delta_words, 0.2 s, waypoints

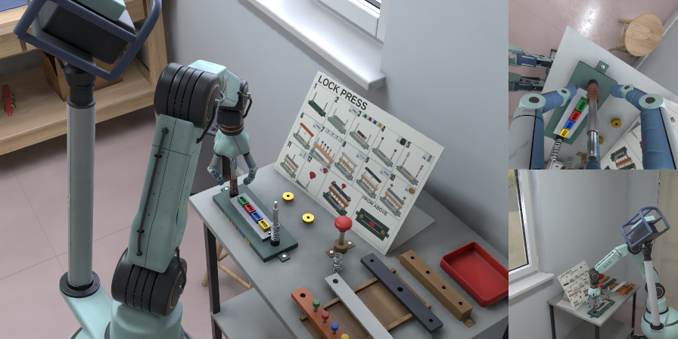R -59 1101 1250, 0 100 0, 85 0 52, 58, tips 0 -37 147, 32 19 147, -32 19 147. Base. Camera 1990, 0 65 76, 100 0 0

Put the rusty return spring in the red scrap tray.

R down 10 near 1 tipaway 0 close 10t500506500i495497500m505497500 B500500500
